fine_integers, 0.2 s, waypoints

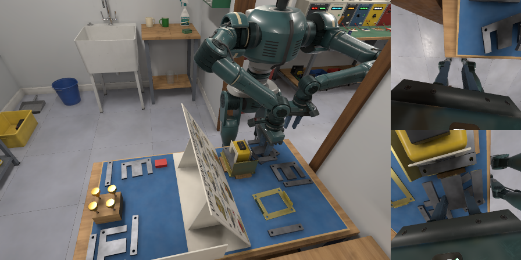R 424 -154 84, 0 0 -100, -100 2 0, 40. L 329 18 104, 0 0 -100, -21 -98 0, 30. Base. Camera 928 -586 693, -72 19 -66, 22 98 4
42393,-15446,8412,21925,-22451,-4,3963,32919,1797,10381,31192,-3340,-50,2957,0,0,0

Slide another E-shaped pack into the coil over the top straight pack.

42530,-17002,7612,21926,-22449,11,2762,32899,1805,10391,31191,-3341,-45,2957,2,-4,0
